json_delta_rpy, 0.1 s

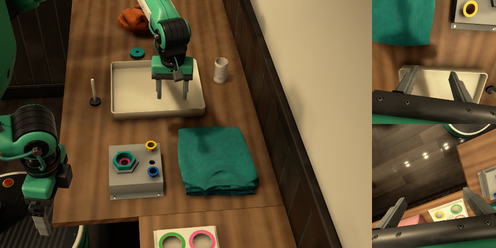R 464 -455 266, 0 0 -100, 0 100 0, 110. L 638 33 140, 0 0 -100, -99 -10 0, 60. Base. Camera 758 -985 1077, -5 69 -72, 99 11 3

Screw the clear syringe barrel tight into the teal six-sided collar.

{"left": {"position": {"x": 11.3, "y": 21.5, "z": 1.3}, "rotation": {"roll": 0.0, "pitch": 0.1, "yaw": 3.0}}}
